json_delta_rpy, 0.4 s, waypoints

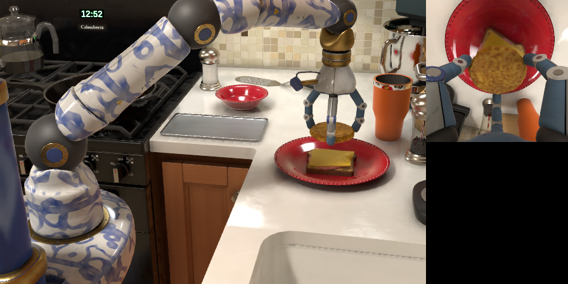R 435 -453 1009, -1 0 -100, 100 8 -1, 92, tips 0 -54 147, 49 27 147, -46 26 147. Base. Camera -820 -628 1539, 86 31 -41, 33 -94 -3

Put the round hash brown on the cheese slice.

{"arm": {"position": {"x": 0.0, "y": 0.4, "z": -21.8}, "grip": 0.55, "thumb": {"thumb_x": 0.0, "thumb_y": 4.8, "thumb_z": -0.2}, "index": {"index_x": -7.5, "index_y": -4.2, "index_z": 0.0}, "middle": {"middle_x": 7.2, "middle_y": -3.4, "middle_z": -0.2}}}
